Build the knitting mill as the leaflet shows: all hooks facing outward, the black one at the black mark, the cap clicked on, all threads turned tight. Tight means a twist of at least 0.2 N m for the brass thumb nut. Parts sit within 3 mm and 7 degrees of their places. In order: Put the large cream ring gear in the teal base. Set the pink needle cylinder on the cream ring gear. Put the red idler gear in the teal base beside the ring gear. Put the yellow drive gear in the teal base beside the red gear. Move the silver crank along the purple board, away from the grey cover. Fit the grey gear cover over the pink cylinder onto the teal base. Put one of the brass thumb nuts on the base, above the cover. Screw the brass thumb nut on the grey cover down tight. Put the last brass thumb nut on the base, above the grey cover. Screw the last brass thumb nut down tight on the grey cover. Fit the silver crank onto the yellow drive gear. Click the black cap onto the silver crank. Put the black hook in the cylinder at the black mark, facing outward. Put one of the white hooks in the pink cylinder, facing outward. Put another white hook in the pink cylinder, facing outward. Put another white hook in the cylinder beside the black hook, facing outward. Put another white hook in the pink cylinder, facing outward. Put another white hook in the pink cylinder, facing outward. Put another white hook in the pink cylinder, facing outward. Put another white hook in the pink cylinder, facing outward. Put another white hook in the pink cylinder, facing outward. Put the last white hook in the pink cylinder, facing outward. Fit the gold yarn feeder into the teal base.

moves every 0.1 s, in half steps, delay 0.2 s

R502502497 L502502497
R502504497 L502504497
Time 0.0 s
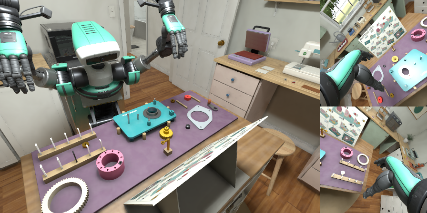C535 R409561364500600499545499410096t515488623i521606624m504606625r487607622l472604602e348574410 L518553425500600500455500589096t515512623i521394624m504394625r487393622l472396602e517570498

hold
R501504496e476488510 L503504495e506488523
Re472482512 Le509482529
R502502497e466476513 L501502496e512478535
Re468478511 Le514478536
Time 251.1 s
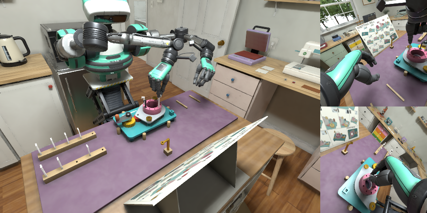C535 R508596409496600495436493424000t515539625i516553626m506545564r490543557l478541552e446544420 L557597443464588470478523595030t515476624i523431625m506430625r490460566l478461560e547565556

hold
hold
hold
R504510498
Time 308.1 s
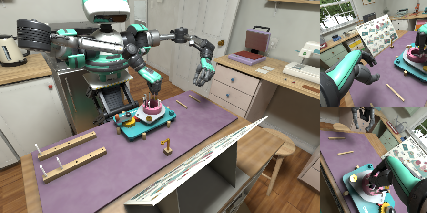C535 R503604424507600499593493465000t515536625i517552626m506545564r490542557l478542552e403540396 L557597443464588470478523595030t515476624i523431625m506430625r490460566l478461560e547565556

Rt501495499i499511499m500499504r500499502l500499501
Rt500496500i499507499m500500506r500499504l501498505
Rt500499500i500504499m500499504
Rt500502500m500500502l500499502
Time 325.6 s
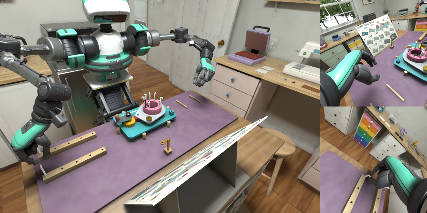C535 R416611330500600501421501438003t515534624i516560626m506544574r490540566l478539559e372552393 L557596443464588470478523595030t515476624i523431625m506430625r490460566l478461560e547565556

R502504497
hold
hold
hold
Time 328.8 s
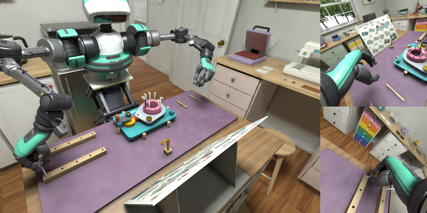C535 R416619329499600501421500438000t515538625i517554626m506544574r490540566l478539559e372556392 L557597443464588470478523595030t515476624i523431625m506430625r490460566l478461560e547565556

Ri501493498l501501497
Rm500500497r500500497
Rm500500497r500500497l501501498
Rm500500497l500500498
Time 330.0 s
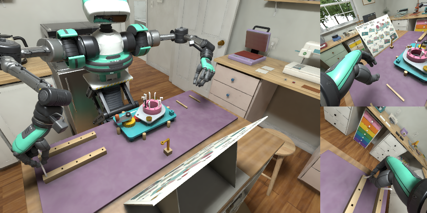C535 R416613330499600501423500437000t515538624i517553625m506544565r490541559l478541553e372555393 L557597443464588470478523595030t515476624i523431625m506430625r490460566l478461560e547565556

R570474557499438502500e445486523
R575476561500434500500
R576478562500432500500
R576478562500434500500
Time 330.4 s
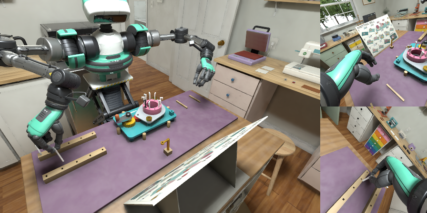C535 R427606339498600499448498415000t515538623i517553625m506545565r490542558l478541552e368553395 L557597443464588470478523595030t515476624i523431625m506430625r490460566l478461560e547565556

R576476562500432500500
R578476563501432498500e467492516
R577478565499432497500e470492516
R577476565499432497500e477492513
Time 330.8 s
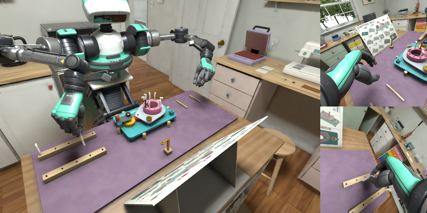C535 R442601352498600498492498400000t515538623i517553625m506545565r490542558l478541552e365551396 L557597443464588470478523595030t515476624i523431625m506430625r490460566l478461560e547565556

R575478564501432498500
R576476562501432498500
R576478562501434498500
R579476561501434498500
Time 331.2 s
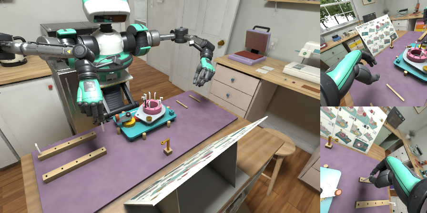C535 R457596365500600497538497408000t515538623i517553625m506545565r490542558l478541552e365549397 L557597443464588470478523595030t515476624i523431625m506430625r490460566l478461560e547565556

R579476561501432498500e506486502
R579478561504432498500e512484501
R577476560504432498500e520484499
R576478562504432498500e529490496
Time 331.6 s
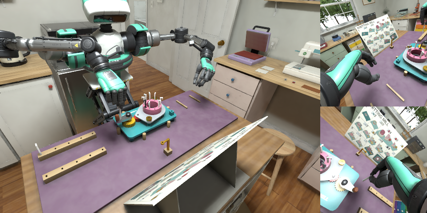C535 R473590378502600497576497435000t515538623i517553625m506545565r490542558l478541552e370547396 L557597443464588470478523595030t515476624i523431625m506430625r490460566l478461560e547565556

R577476560502432497500e535492495
R579478561504434498500
R580482560504434498500
R577494558504436498500
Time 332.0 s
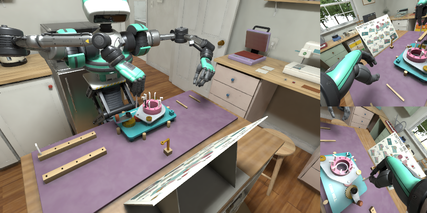C535 R488585392503600500597497477000t515538623i517553625m506545565r490542558l478541552e379545394 L557597443464588470478523595030t515476624i523431625m506430625r490460566l478461560e547565556

R562522545503448499500
R545546531503464499500e527514496
R526554515503480499500e507510497
R514546507501490498500
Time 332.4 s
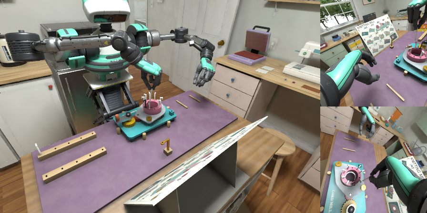C535 R501586403502600502599498517000t515538623i517553625m506545565r490542558l478541552e395548392 L557597443464588470478523595030t515476624i523431625m506430625r490460566l478461560e547565556

R506536502501496498500
R504524498501498498500
R503514495
hold
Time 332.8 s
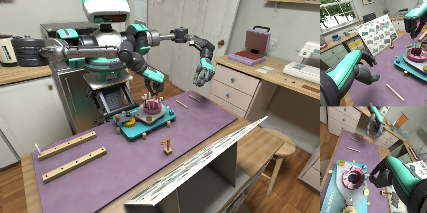C535 R503594405503600503597497524000t515538623i517553625m506545565r490542558l478541552e398552391 L557597443464588470478523595030t515476624i523431625m506430625r490460566l478461560e547565556

R503504495
hold
hold
hold
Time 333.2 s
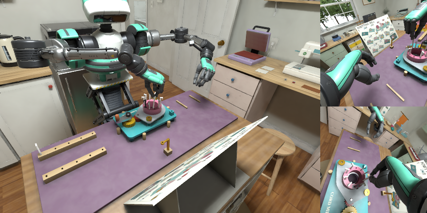C535 R503595405503600504597496524000t515538623i517553625m506545565r490542558l478541552e398553391 L557597443464588470478523595030t515476624i523431625m506430625r490460566l478461560e547565556

hold
hold
hold
hold
R504502498
hold
R504500498
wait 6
R502504497499498497500
R502506497500496493500
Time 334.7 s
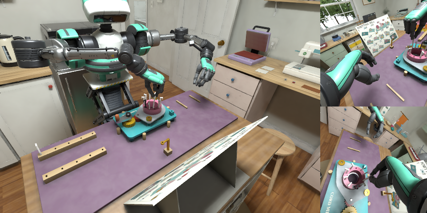C535 R503595405503600504597496524000t515538623i517553625m506545565r490542558l478541552e398553391 L557597443464588470478523595030t515476624i523431625m506430625r490460566l478461560e547565556

R503506495501496488500
R503508495501496488500
hold
R502506497
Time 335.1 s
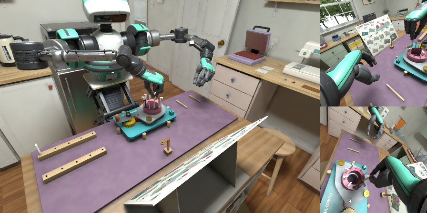C535 R504596405508600504596491526000t515538623i517553625m506545565r490542558l478541552e397555390 L557597443464588470478523595030t515476624i523431625m506430625r490460566l478461560e547565556

R504506498
R504508498
R503510495
R503512495
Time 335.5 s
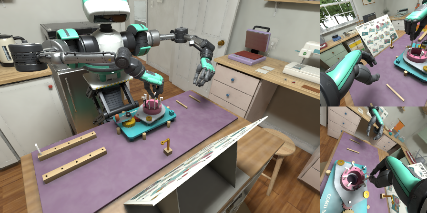C535 R504597405510599504596489527000t515538623i517553625m506545565r490542558l478541552e395556390 L557597443464588470478523595030t515476624i523431625m506430625r490460566l478461560e547565556

R502510497
R502506497
Rt500506499r500501499
hold
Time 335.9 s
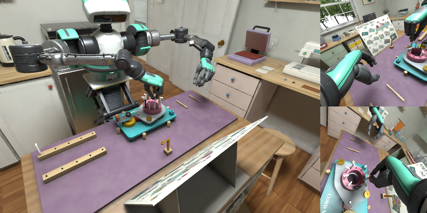C535 R504598405510599504596489527000t515538623i517553625m506545565r490542558l478541552e395557390 L557597443464588470478523595030t515476624i523431625m506430625r490460566l478461560e547565556

hold
R502510497
R502518497
R502526497
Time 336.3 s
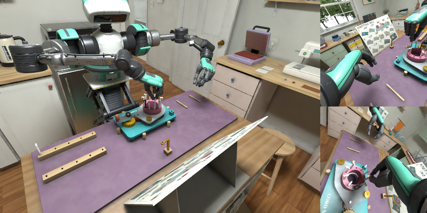C535 R504598405510599504596489527000t515538624i517553626m506545565r490542557l478541552e395557390 L557597443464588470478523595030t515476624i523431625m506430625r490460566l478461560e547565556

R503530495
R503526495e480490501
R503520495
hold
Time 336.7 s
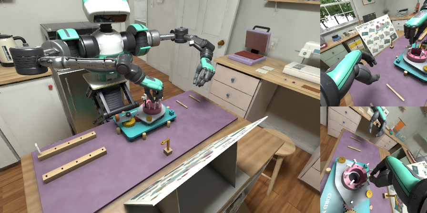C535 R504603405510599504596489527000t515538624i516553626m506545565r490542557l478541552e395558390 L557597443464588470478523595030t515476624i523431625m506430625r490460566l478461560e547565556

hold
R502504497
hold
hold
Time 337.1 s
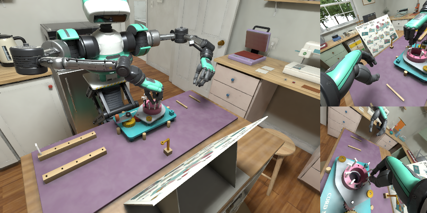C535 R504604405510599504596489527000t515538624i516553626m506545565r490542557l478541552e395558390 L557597443464588470478523595030t515476624i523431625m506430625r490460566l478461560e547565556

Rt500503499i500497499
Rt501500500i500499500
Rt500499500i500501500
Rt500498500i500501500
Rt500497500i500502500
Rt500497500i500503500
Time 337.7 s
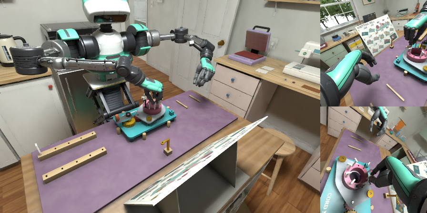C535 R503604405510599504596489527000t515537624i516554626m506545565r490542557l478541552e395558390 L557597443464588470478523595030t515476624i523431625m506430625r490460566l478461560e547565556

Rt500497500i499504500
Rt500499500i499505500m500499503r500499504l500500502
Rm500499505l501498505
Rm500501504l500499504
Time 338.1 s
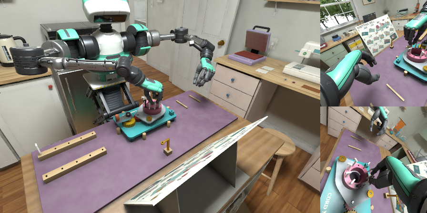C535 R504605405510599504596489527002t515534624i516557626m506545565r490542557l478541552e395559390 L557597443464588470478523595030t515476624i523431625m506430625r490460566l478461560e547565556

R503498495m500501504r500500502
R502488497m500500502r500500502l500500502
R496474495500498500500m500500502
R484462489m500500502r500500502
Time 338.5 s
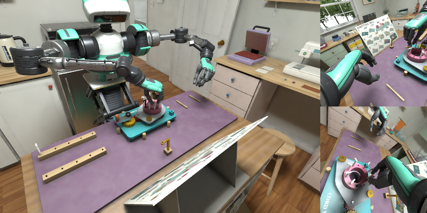C535 R504604405510599504596489527004t515534624i515560626m506545570r490541562l478540556e395558390 L557597443464588470478523595030t515476624i523431625m506430625r490460566l478461560e547565556

R462466474499496502500m500500502r500500502l500500501
R438482460499492502500l500500501
R419500452499490504500m500499501e409504505
R408512447499490504500m500499501r500499501e403506511
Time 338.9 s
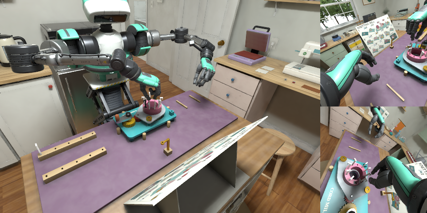C535 R498597402510599503595490529004t515534624i515560626m506545573r490541564l478540558e392557390 L557597443464588470478523595030t515476624i523431625m506430625r490460566l478461560e547565556

R405514444499490504500l501499501e402512515
R403516443499488504500r500499501e403512521
R402518445499488504500e411514524
R403516443499488504500e409512530
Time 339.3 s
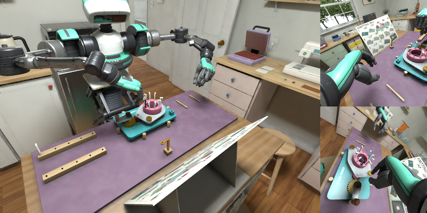C535 R479599393508600503593492536003t515534624i515560626m506544574r490540565l479539559e377560391 L557597443464588470478523595030t515476624i523431625m506430625r490460566l478461560e547565556

R403520443499488504500e418514531
R403516443499490504500e424510533
R404518446499490504500
R402518445498488506500
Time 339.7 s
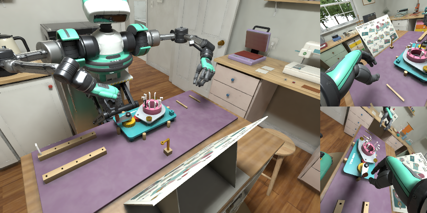C535 R459602382506600503590494543003t515534624i515560626m506544574r490540566l479539559e363563394 L557596443464588470478523595030t515476624i523431625m506430625r490460566l478461560e547565556

R403518443498488506500
R403518443499488504500
R403518443498490503500
R401518442498490503500
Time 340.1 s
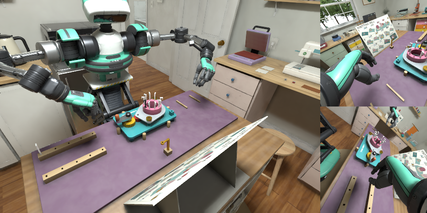C535 R439604372503600502587497550003t515534624i515560626m506544574r490540566l479539559e354566399 L557597443464588470478523595030t515476624i523431625m506430625r490460566l478461560e547565556

R401516442498490506500
R403516443498488506500
R408516444498488503500
R414516448498490503500
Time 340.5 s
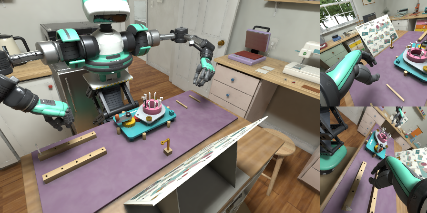C535 R419607362501600501583499556003t515534624i515560626m506544574r490540566l479539559e349568402 L557597443464588470478523595030t515476624i523431625m506430625r490460566l478461560e547565556

R427518455499492504500
R446522465499494504500
R467526477
R486526485499498502500
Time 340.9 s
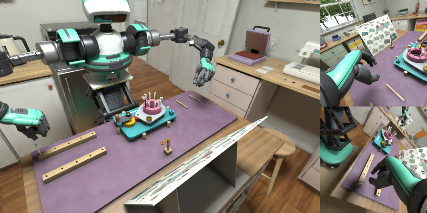C535 R402610353499600500579501561003t515534624i515560626m506544574r490540566l479539559e348568403 L557597443464588470478523595030t515476624i523431625m506430625r490460566l478461560e547565556

R497518493
hold
hold
hold
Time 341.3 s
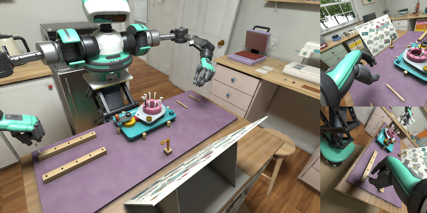C535 R399614351499600499578501562003t515534624i515560626m506544574r490540566l479539559e348569403 L557597443464588470478523595030t515476624i523431625m506430625r490460566l478461560e547565556

hold
hold
R500504493
hold
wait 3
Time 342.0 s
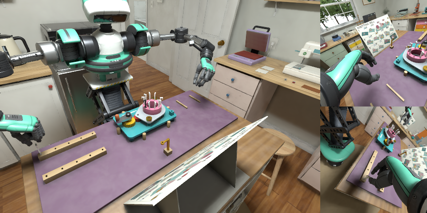C535 R399614351499600499578502562003t515534624i515560626m506544574r490540566l479539559e348569403 L557597443464588470478523595030t515476624i523431625m506430625r490460566l478461560e547565556

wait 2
R499508497500498500500
R498514496500496500500
R498522496501494498500
R499524494501494498500
R499522494
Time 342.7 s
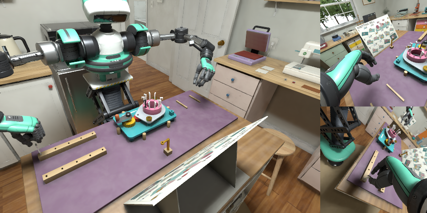C535 R398615351499600499577502564003t515534624i515560626m506544574r490540566l479539559e348569403 L557597443464588470478523595030t515476624i523431625m506430625r490460566l478461560e547565556

R501514496
R501508496
hold
R501504496
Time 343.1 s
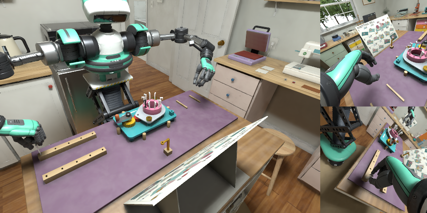C535 R398619351499600499576501565003t515534624i515560626m506544574r490540566l479539559e349570402 L557597443464588470478523595030t515476624i523431625m506430625r490460566l478461560e547565556

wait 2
Rt500504500i501494500
hold
Rt500504500i501493499
Rt500504500i501494499
Rt500502500i500497500
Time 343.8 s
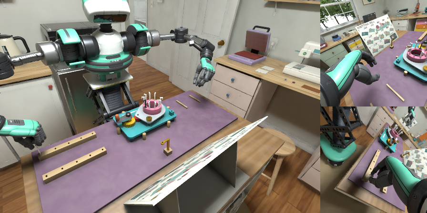C535 R398619351499600499576501565000t515536624i516556626m506544574r490540566l479539559e349570402 L557597443464588470478523595030t515476624i523431625m506430625r490460566l478461560e547565556

Rt501503499i501496499
Rt501506498i501492497m500500497r500500497l500500498
hold
Rt500509497i501492497m500500497l501500497
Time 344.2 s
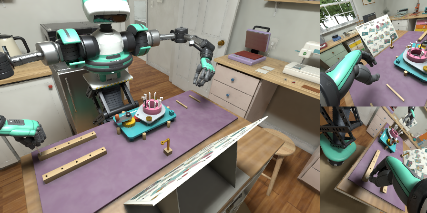C535 R398619351499600499576501565000t515537625i516554626m506544574r490540566l479539559e349570402 L557597443464588470478523595030t515476624i523431625m506430625r490460566l478461560e547565556

R501502496m500500497r500500497
R501492496m500500497l501501497
R503478495t501507498m500500497r500500497
R507462497500502500500
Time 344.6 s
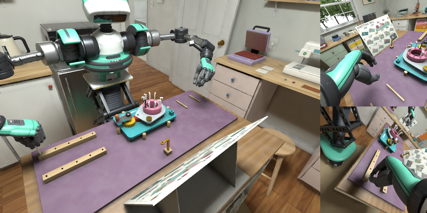C535 R398619351499600499576501565000t515538624i516553626m506544570r491540563l479539557e349570402 L557597443464588470478523595030t515476624i523431625m506430625r490460566l478461560e547565556

R517452504500506500500m500500497r499501498l500500498
R541454521502518501500
R566464538503530499500
R584470550503538499500t501508498m500501498r500501498l500501499
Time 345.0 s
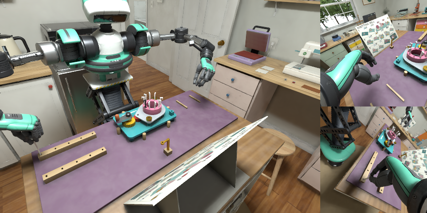C535 R400612352499600499577501564000t514538624i516553626m506544567r490540560l479540554e348569402 L557597443464588470478523595030t515476624i523431625m506430625r490460566l478461560e547565556

R589470554501540498500
R592470556502542497500
R592470556502542497500
R592470556502542497500
